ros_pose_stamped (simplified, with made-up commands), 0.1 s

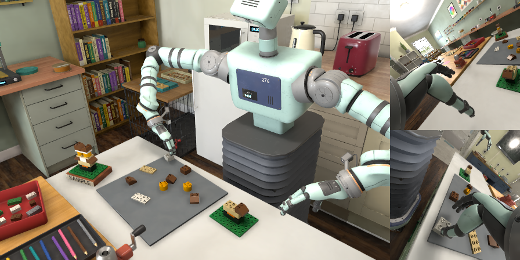R 342 -269 61, -14 5 -99, 31 95 1, 50, tips 13 8 105, 18 71 106, 3 70 105. L 464 356 201, 10 -39 -91, -82 48 -30, 81, tips 13 10 103, 18 -89 104, 3 -90 105. Base. Camera 1036 581 739, -62 -62 -48, -69 72 -5
right_pose: {position: {x: 0.3424, y: -0.2686, z: 0.0605}, orientation: {x: -0.156, y: -0.985, z: -0.016, w: 0.073}}
right_gripper: {position: 0.0503}
right_thumb: {thumb_x: 0.0128, thumb_y: 0.0077, thumb_z: 0.1047}
right_index: {index_x: 0.0178, index_y: 0.0708, index_z: 0.1055}
right_middle: {middle_x: 0.0032, middle_y: 0.0704, middle_z: 0.1048}
left_pose: {position: {x: 0.4645, y: 0.3561, z: 0.2006}, orientation: {x: 0.467, y: -0.859, z: 0.201, w: 0.052}}
left_gripper: {position: 0.0806}
left_thumb: {thumb_x: 0.0127, thumb_y: 0.0103, thumb_z: 0.1033}
left_index: {index_x: 0.0178, index_y: -0.0890, index_z: 0.1043}
left_middle: {middle_x: 0.0034, middle_y: -0.0895, middle_z: 0.1053}
base: {forward: 0.0000, left: 0.0000, turn_left: 0.000}

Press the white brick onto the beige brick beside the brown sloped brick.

right_pose: {position: {x: 0.3407, y: -0.2774, z: 0.0541}, orientation: {x: -0.135, y: -0.988, z: -0.010, w: 0.074}}
right_gripper: {position: 0.0506}
right_thumb: {thumb_x: 0.0129, thumb_y: 0.0075, thumb_z: 0.1046}
right_index: {index_x: 0.0178, index_y: 0.0710, index_z: 0.1055}
right_middle: {middle_x: 0.0032, middle_y: 0.0705, middle_z: 0.1048}
left_pose: {position: {x: 0.4648, y: 0.3561, z: 0.2005}, orientation: {x: 0.467, y: -0.859, z: 0.201, w: 0.052}}
left_thumb: {thumb_x: 0.0127, thumb_y: 0.0102, thumb_z: 0.1033}
left_middle: {middle_x: 0.0034, middle_y: -0.0894, middle_z: 0.1053}
base: {forward: 0.0001, left: 0.0002, turn_left: 0.000}
